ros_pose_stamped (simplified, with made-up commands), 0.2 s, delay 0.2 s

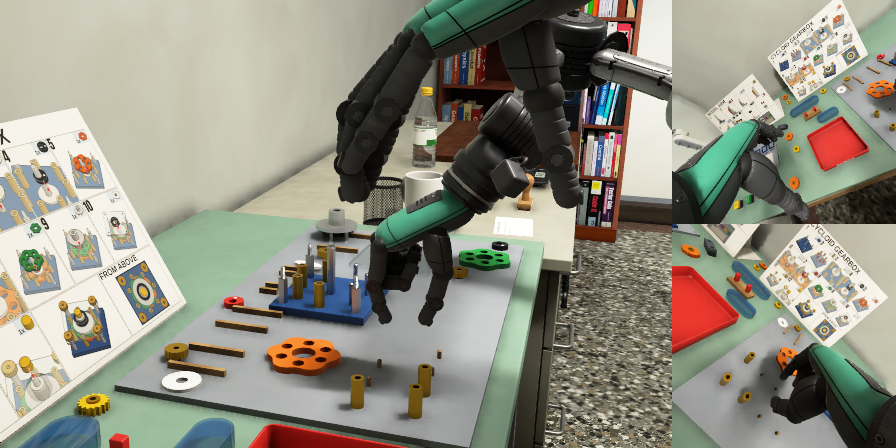R 491 -26 87, 1 0 -100, 99 12 1, 15, tips 15 26 125, 15 68 126, 6 43 74, -10 41 65, -22 39 59. L 423 293 307, 0 0 -100, -100 0 0, 96, tips 15 12 123, 21 -106 124, 4 -106 125, -13 -107 122, -28 -104 102. Base. Camera 401 732 408, 21 -94 -28, -98 -22 1
right_pose: {position: {x: 0.4910, y: -0.0261, z: 0.0874}, orientation: {x: 0.662, y: 0.750, z: 0.006, w: 0.003}}
right_gripper: {position: 0.0148}
right_thumb: {thumb_x: 0.0148, thumb_y: 0.0259, thumb_z: 0.1247}
right_index: {index_x: 0.0154, index_y: 0.0682, index_z: 0.1261}
right_middle: {middle_x: 0.0062, middle_y: 0.0432, middle_z: 0.0737}
right_ring: {ring_x: -0.0102, ring_y: 0.0405, ring_z: 0.0653}
right_little: {little_x: -0.0217, little_y: 0.0394, little_z: 0.0595}
left_pose: {position: {x: 0.4229, y: 0.2926, z: 0.3069}, orientation: {x: -0.707, y: 0.707, z: 0.000, w: 0.000}}
left_gripper: {position: 0.0960}
left_thumb: {thumb_x: 0.0151, thumb_y: 0.0120, thumb_z: 0.1231}
left_index: {index_x: 0.0211, index_y: -0.1057, index_z: 0.1242}
left_middle: {middle_x: 0.0040, middle_y: -0.1062, middle_z: 0.1253}
left_ring: {ring_x: -0.0125, ring_y: -0.1069, ring_z: 0.1216}
left_little: {little_x: -0.0281, little_y: -0.1044, little_z: 0.1022}
base: {forward: 0.0000, left: 0.0000, turn_left: 0.000}

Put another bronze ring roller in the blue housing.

right_pose: {position: {x: 0.4659, y: 0.0015, z: 0.0674}, orientation: {x: 0.668, y: 0.745, z: 0.004, w: 0.002}}
right_gripper: {position: 0.0149}
right_thumb: {thumb_x: 0.0150, thumb_y: 0.0250, thumb_z: 0.1247}
right_index: {index_x: 0.0153, index_y: 0.0679, index_z: 0.1260}
right_middle: {middle_x: 0.0067, middle_y: 0.0437, middle_z: 0.0733}
right_ring: {ring_x: -0.0102, ring_y: 0.0406, ring_z: 0.0655}
right_little: {little_x: -0.0209, little_y: 0.0396, little_z: 0.0592}
left_pose: {position: {x: 0.4230, y: 0.2924, z: 0.3070}, orientation: {x: -0.707, y: 0.707, z: 0.000, w: 0.000}}
base: {forward: 0.0000, left: -0.0001, turn_left: 0.000}
